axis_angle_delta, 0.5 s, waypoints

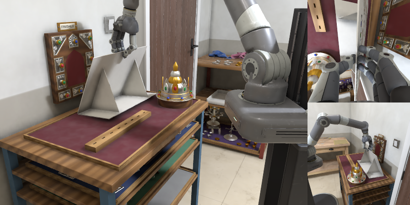R 580 -411 281, 22 -13 -97, 84 -47 25, 0, tips 0 -15 175, 30 7 177, 0 7 177, -30 7 178. Base. Camera 409 871 486, 2 -94 -34, -100 -2 0

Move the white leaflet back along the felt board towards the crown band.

position: -1.2 0.7 -1.3; rotation: 0.78 0.63 0.06 0.4; gripper: 0.0; thumb: 0.0 1.0 -0.4; index: 0.0 -0.4 -0.1; middle: 0.0 -0.5 -0.2; ring: 0.0 -0.4 -0.2
base: 0.0 0.0 0.0
